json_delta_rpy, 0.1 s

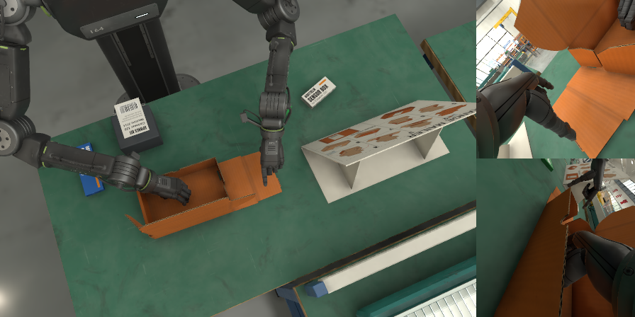R 510 -41 816, 27 -5 -96, 29 96 4, 43, tips 13 11 104, 18 67 106, 3 65 105, -10 66 102, -23 67 92. L 542 230 861, 14 -6 -99, -91 38 -15, 61, tips 13 10 103, 13 -89 104, 5 -37 62, -8 -34 56, -18 -33 50. Base. Camera 801 36 1927, -28 12 -95, 38 93 0

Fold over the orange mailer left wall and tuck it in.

{"right": {"grip": 0.29, "index": {"index_x": 0.0, "index_y": -0.9, "index_z": -0.4}}}
